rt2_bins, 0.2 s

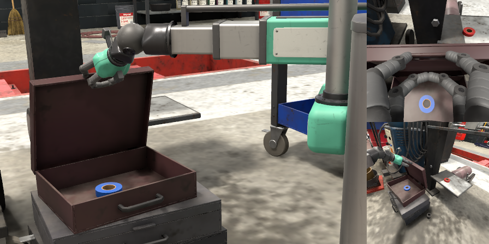R 135 810 559, 52 69 -51, 80 -60 0, 52, tips 19 -32 146, 18 36 146, -18 5 139, -18 -4 138. Camera -1083 115 827, 90 34 -28, 34 -94 -3

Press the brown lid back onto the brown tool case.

0 115 110 127 126 129 128 179 128 128 128 128 128 129 128 128 128 128 128 128
